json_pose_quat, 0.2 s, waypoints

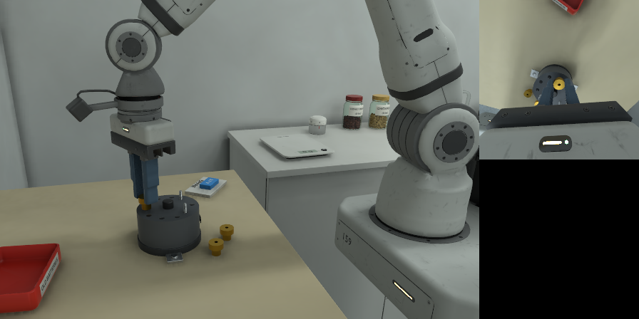R 522 -79 88, 0 0 -100, 44 -90 0, 21. Base. Camera 552 519 343, -28 -90 -32, -96 29 1
{"arm": {"position": [0.522, -0.079, 0.088], "rotation": [0.000, -0.975, -0.224, -0.001], "gripper": 0.021}, "base": [0.000, 0.000, 0.000]}

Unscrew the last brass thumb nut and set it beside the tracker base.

{"arm": {"rotation": [-0.004, -0.885, -0.465, -0.003], "gripper": 0.012}}
